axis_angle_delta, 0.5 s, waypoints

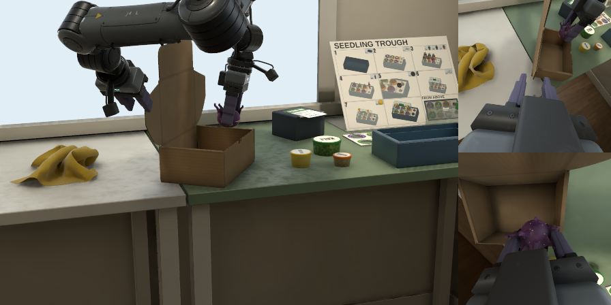R 290 -65 131, 18 11 -98, 14 -99 -8, 62. L 416 203 215, -2 -77 -64, -100 2 0, 34. Base. Camera -260 1592 521, 31 -91 -27, -95 -31 -2

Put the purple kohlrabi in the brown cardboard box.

right position: 1.4 9.6 -5.0; rotation: 0.23 0.12 0.97 1.5; gripper: 5.2
left position: 0.0 0.0 0.0
base: 0.0 0.0 0.0
